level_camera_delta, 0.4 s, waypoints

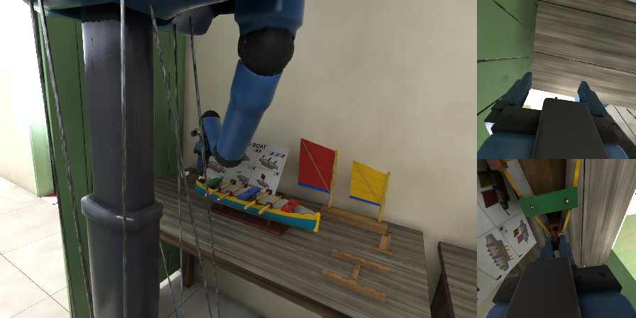R -135 367 1157, -14 99 9, -52 1 -86, 15. L -446 356 1181, 5 97 23, 86 7 -50, 94. Base. Camera 529, 2 26 96, 100 -7 0

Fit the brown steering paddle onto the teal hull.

R501505500500501501485 L500500500 B500500500
